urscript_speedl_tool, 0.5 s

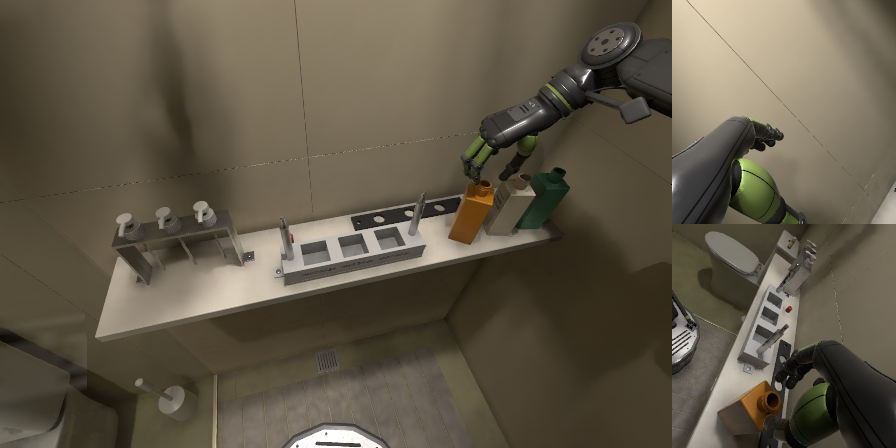R 285 357 433, 1 100 0, -100 1 -4, 39, tips 15 20 124, 24 74 126, 6 74 125, -10 40 66, -22 39 59. L -109 -123 325, 5 97 24, -20 25 -95, 96, tips 15 12 123, 21 -106 124, 4 -106 125, -13 -107 122, -28 -104 102. Base. Head 2 49. Camera 530, 0 75 66, 100 0 0

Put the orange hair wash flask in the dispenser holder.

speedl(in_tool([-0.002, 0.002, 0.051, -0.01, 0.00, -0.05]), a=5) # right
rq_move(225) # right
set_thumb([0.000, 0.027, 0.000]) # right
set_index([0.001, -0.029, 0.001]) # right
set_middle([0.000, -0.025, 0.001]) # right
set_ring([0.000, 0.000, 0.000]) # right
set_little([0.000, 0.000, 0.000]) # right
speedl(in_tool([0.000, -0.001, 0.000, 0.00, 0.00, 0.00]), a=5) # left
rq_move(0) # left
set_thumb([0.000, 0.000, 0.000]) # left
set_index([0.000, 0.000, 0.000]) # left
set_middle([0.000, 0.000, 0.000]) # left
set_ring([0.000, 0.000, 0.000]) # left
set_little([0.000, 0.000, 0.000]) # left
set_base([0.000, 0.000, 0.000])
set_head([0.00, 0.00])
